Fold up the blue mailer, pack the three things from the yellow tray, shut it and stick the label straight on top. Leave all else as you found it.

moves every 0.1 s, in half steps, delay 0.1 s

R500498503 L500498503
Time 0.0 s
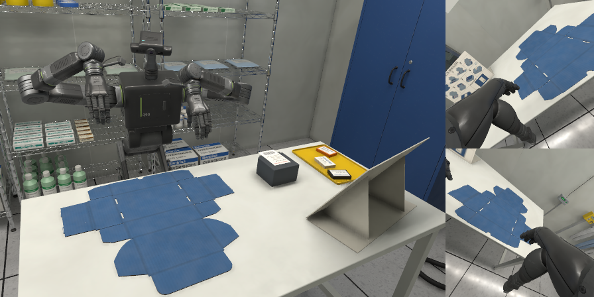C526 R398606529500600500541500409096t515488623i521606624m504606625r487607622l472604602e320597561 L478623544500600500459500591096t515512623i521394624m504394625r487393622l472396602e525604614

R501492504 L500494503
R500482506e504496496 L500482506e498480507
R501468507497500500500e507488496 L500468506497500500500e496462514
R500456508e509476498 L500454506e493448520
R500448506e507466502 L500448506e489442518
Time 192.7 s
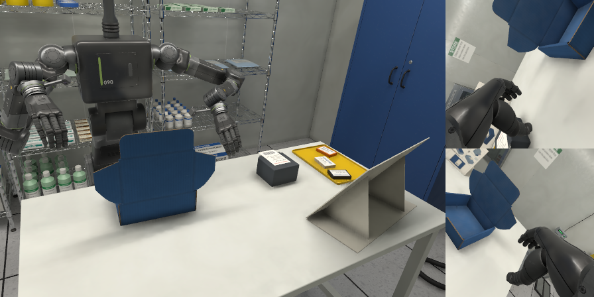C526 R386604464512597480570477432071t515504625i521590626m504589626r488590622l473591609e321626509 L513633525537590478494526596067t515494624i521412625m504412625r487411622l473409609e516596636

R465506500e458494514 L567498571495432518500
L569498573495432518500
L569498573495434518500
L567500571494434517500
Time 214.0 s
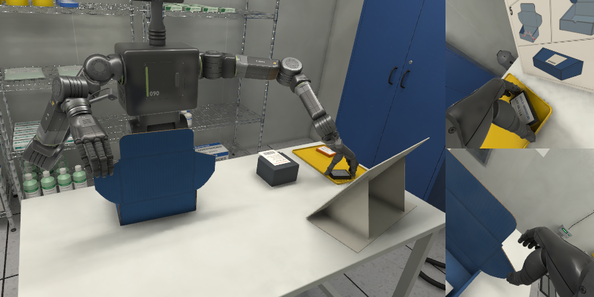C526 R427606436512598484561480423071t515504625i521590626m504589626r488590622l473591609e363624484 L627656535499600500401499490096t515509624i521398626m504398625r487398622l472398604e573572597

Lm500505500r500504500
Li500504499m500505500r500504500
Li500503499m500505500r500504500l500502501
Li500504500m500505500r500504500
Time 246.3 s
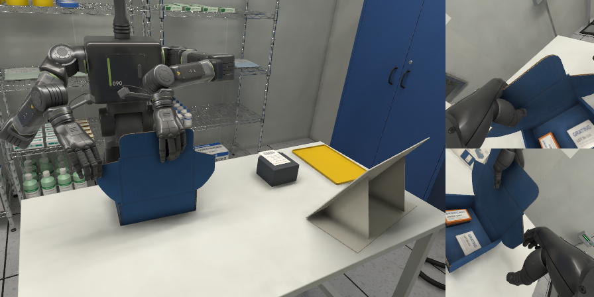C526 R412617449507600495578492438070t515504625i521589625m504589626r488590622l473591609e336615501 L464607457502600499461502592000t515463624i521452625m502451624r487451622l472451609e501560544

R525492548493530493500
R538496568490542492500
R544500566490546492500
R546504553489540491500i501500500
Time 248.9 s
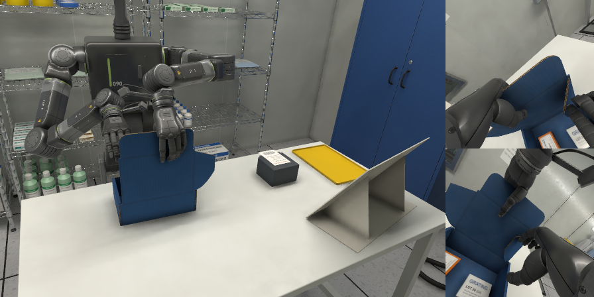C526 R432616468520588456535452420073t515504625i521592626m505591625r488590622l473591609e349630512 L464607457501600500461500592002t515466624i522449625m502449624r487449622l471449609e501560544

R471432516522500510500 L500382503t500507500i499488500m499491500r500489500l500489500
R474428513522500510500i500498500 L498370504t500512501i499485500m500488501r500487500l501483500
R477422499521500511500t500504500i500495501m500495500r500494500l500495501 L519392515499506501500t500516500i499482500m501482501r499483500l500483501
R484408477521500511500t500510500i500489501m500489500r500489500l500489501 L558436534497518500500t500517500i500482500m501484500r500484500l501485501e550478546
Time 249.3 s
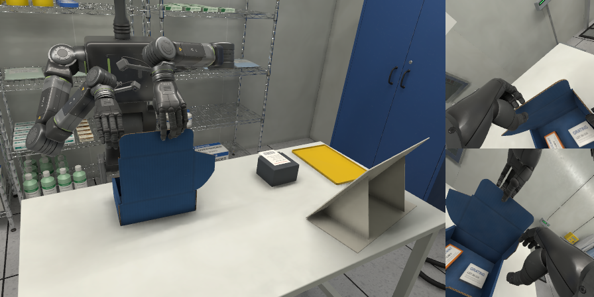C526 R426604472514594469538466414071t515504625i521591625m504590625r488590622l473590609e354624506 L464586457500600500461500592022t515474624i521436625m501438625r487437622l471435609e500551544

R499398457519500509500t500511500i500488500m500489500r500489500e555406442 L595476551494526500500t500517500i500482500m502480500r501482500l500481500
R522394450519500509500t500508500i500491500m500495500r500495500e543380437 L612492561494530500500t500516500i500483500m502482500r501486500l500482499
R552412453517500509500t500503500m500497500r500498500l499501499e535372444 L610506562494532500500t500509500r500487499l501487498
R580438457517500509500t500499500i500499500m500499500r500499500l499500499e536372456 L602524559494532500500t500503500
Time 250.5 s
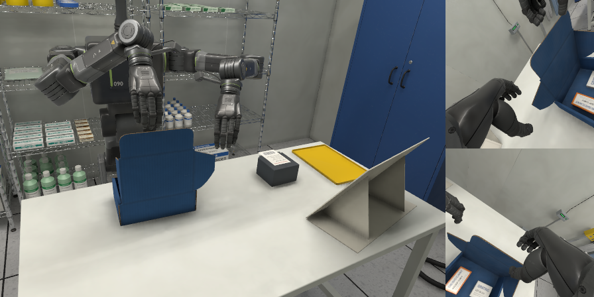C526 R457578454499600500540501408046t515516625i521577625m504577625r488578622l472579609e380570490 L503600477499600491508509599070t515496625i521411625m504411625r487410621l473409608e530565579

hold
hold
hold
hold
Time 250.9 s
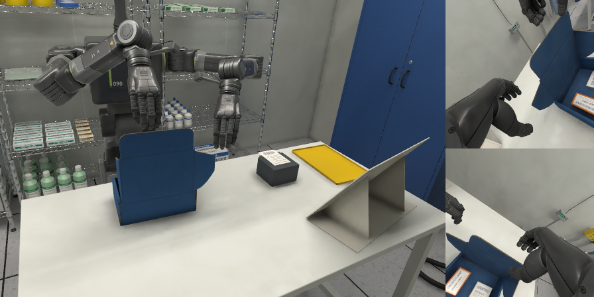C526 R457578454499600500540500408046t515516625i521578625m504577625r488578622l472579609e380570490 L503600477499600491508509599070t515496625i521411625m504411625r487410621l473409608e530565579

L496498501
hold
hold
R497530503t500506500i500495500m500495500r500495500l500494500e485508495 L494520505
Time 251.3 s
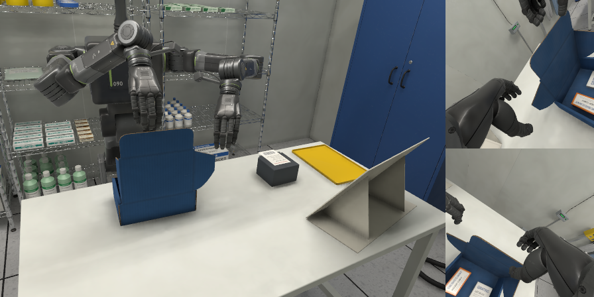C526 R457578454499600500540500408046t515516625i521578625m504577625r488578622l472579609e380570490 L503600477499600491508509599070t515496625i521411625m504411625r487410621l473409608e530565579

R497562503500500497500e476528492 L494542508
R496586501t500506500i500495500m500495500r500495500l500494500e475546493 L492558510
R497586503t500505500i500496500m500495500r500495500l500494500 L493554507
R497584503t500505500i500496500m500495500r500495500l500494500 L491556508
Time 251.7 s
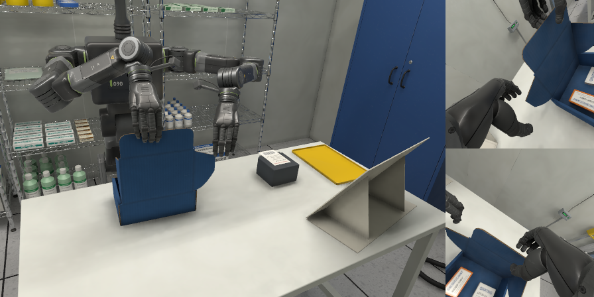C526 R457591454500600500540500408035t515522625i521572625m504572626r488573622l472573609e376575489 L502609478499600492508508599070t515496625i521411625m504411625r487410621l473409608e531568580

R496582504t500505500i500496500m500495500r500495500l500495500 L492554510
R496566504t500505500i500496500m500495500r500495500l500495500 L494534508
R497550503500502500500t500505500i500496500m500495500r500495500l500495500
R499540501t500505500i500496500m500494500r500495500l500495500
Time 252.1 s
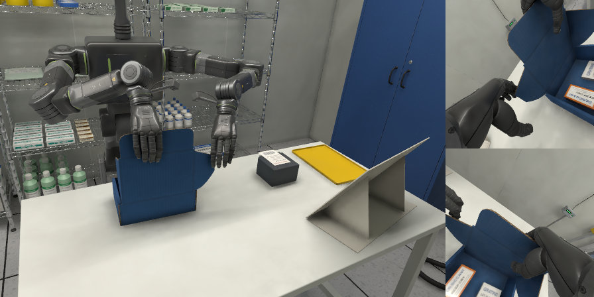C526 R457605455501600500540500408023t515528625i521567625m504565626r488566622l472566609e373585489 L502617479499600491508509599070t515496625i521411625m504411625r487410621l473409608e531572581

R499536501t500506500i500496500m500494500r500495500l500495500
R497536503t500506499i500496500m500494499r500495500l501495500
Rt500506499i500495500m500494499r500495500l501495500
Rt500505500i500495500m500495500r500495500l501496500 L497502503
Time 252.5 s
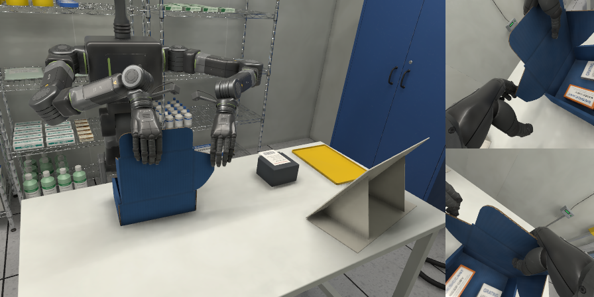C526 R457607455500600498539498408010t515535624i521562625m504558625r488560622l472559609e373586490 L501617480499600491508509599070t515496625i521411625m504411625r487410621l473409608e531572581

R499534499i500495500m500496500r500495500l501496500 L495500510
Rt500498500i500495500m500496500r500495500l501496500 L492500515
Ri500495500r500495500 L491498517
Ri500495500m499500500 L489500518
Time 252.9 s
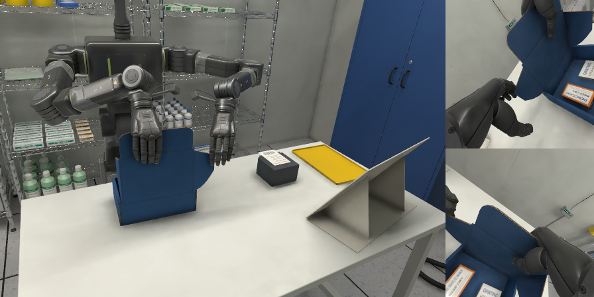C526 R457607455500600498539498408003t515536625i521556625m504553625r488553622l471554609e373586490 L500617482499600491508509599070t515496625i521411625m504411625r487410621l473409608e532572583

Rt500509498i500497499m500499499r500496500l501498500 L488498519
Rt502525490i499490495m500495497l501498500 L485498519
Rt505539480i499484491m501491495 L485498516
Rt506541476i499483490m501490494r501493497 L490500509i501502500
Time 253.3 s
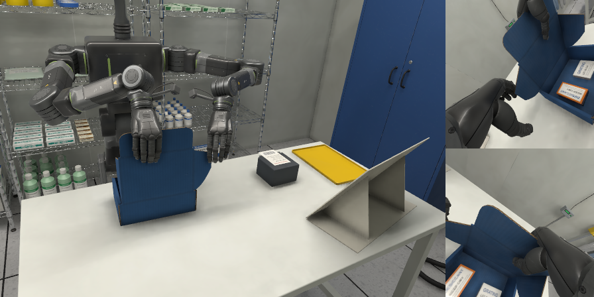C526 R457607455500600498539498408000t515537624i520550624m504551624r487551623l471551609e373586490 L498617486499600491508509599071t515496625i520409625m504411625r487410621l473409608e533573586

Ri500483491m501490495l502498500 L494500503
Li501503500
hold
hold
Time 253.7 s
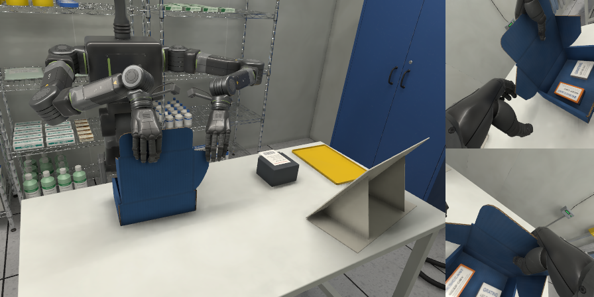C526 R457607455499600498540498408000t516538624i520550623m506550624r487550623l471550609e373586490 L497617488499600491508509599071t515496625i521410625m504411625r487410621l473409608e533573587

L473496509494484500500i501503501
L444494519492466500500
L421496520487456498500
L419498512487454498500l499499500e481508447
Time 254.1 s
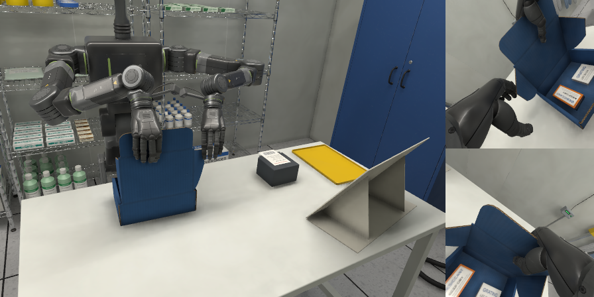C526 R457607455499600498540498408000t516538624i520550624m506550624r487550623l471550609e373586490 L491617490501599488493512599070t515496625i521411626m504411625r487410621l473409608e533573586

L431502501485460498500i501501500e477512442
L445504493485468495500e474516442
L454506488485474495500e473516443
L454506485483476494500i501500500
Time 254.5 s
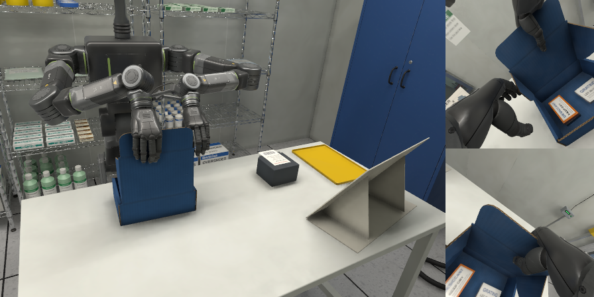C526 R457607455499600498540498408000t516538624i520550624m506550624r487550623l472550609e373586490 L479617491507598479469522592070t515496625i521412626m504411625r487410621l472408608e529575577

L453508475479484492500
L454510464474494489500i501500499
L461514451471498486500i501499499
L470516446468500486500
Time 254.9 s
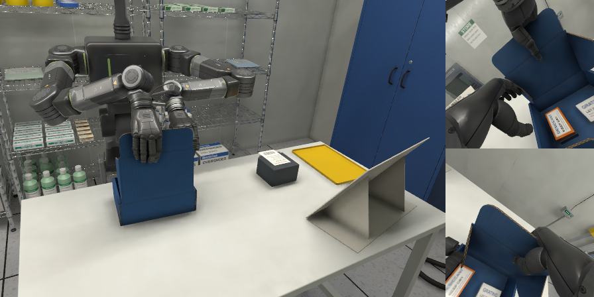C526 R457607455499600498540498408000t516538624i520550624m506550624r487550623l472550609e373587489 L471619486515593466462537585069t515496625i521413625m504411625r487410621l472408608e523580566

L483516445468500486500
L492514450472502487500i501497500e478520479
L499508466483502491500
hold
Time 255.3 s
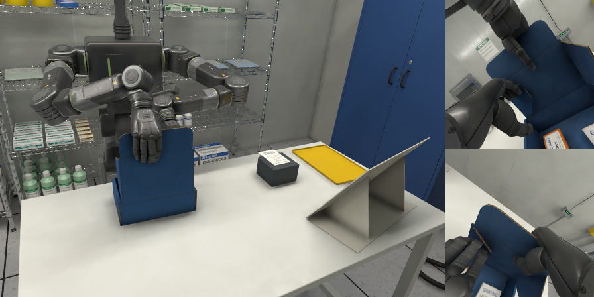C526 R457607455499600498540498408000t516538624i520550624m506550624r487550623l472550609e373586489 L468621475523583448466556575070t515496625i522411625m504411625r487410621l472408608e517586560

Li499499501
Lm501498500
L502500496i499498500
Li500497500m501497500
hold
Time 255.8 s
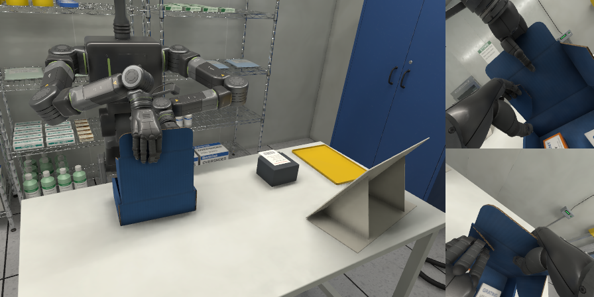C526 R457607455499600497540498408000t516539624i520550624m506551624r487550623l472550610e373586490 L468621475523581447467558574069t515496625i521412626m504412625r487410621l472408608e516586559

L501494510504500502500
L503482536511500506500i500496499
R499534501t502522491i499491496m499495497r501496498l501499500 L504472558518500508500
Rt500501500i500500501m500499500r500500501l500501500 L504468570521500508500m499501500
R497522503t500499500i500501500m500501500r500501500 L504460561521500508500e520464522
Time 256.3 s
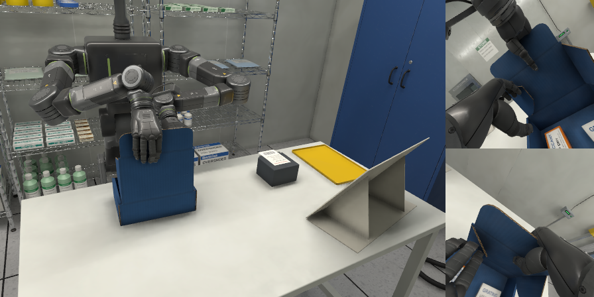C526 R457607455499600498540498408000t516538624i520550624m506551625r487550623l471550610e373586490 L468618481521585452465553578072t515496625i521410625m505409625r487410621l472408608e519584562

R496502504t500499500i501502500m501502500r500502500l500503500 L506448543522500510500e519454518
R489474499506500497500t500499499i500502499m501502500r500503500l501503500 L511436527522500510500i500501500e518448516
R475444493t500498500i500503500m501503500r500503500l501503500 L510432523522500510500e511450512
R461416487t500493500i500510501m500510500r501507498l501511500 L519432521522500510500i500502501r500503500l501503501e515452519
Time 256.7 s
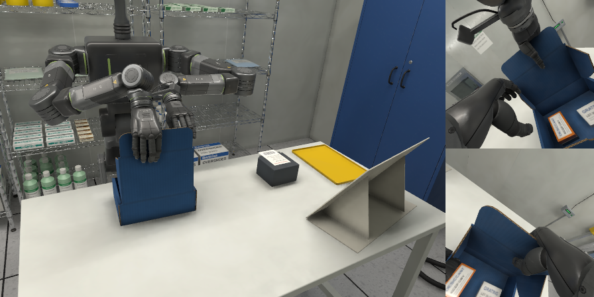C526 R456606455499600500540500408002t516536624i521553624m506553625r487553623l471553610e373586489 L470609491516592464463539584072t515496625i521408625m504410625r487410621l472408608e523576566

R455408489500498497500t500494500r500511499l500511500 L533434516522500510500t500490500i500507501m500503500e517456528
R462424491t499505500i501498501m497497500r500495499l501496500 L551438508521500508500t500499500i500504500m500502500l500502500e518460535
R479458495500498500500t499506500i500497500m497496500r500495500l501494500 L558440501521500508500t500493500i500504500m500503500l500501500
Rt500506500i500495500m498496500r500494499l501493499 L561442499519500509500t500502500i500499500
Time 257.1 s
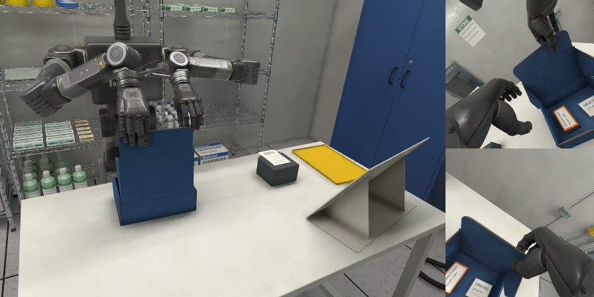C526 R449591453501600500540500409014t515531624i521561625m506561625r487560622l472561610e369578487 L476597494510597478461524589063t515491625i521414626m504412625r487413621l473411609e527568571

R500502497t500505500i500495500m500495500r500496499l500497499 L561444499519500509500i500499500
L547454501515500508500
Rt500504500i500495500m500495500 L523472501
Rt501508497i499496498m500499499l500498500 L504490502503500500500
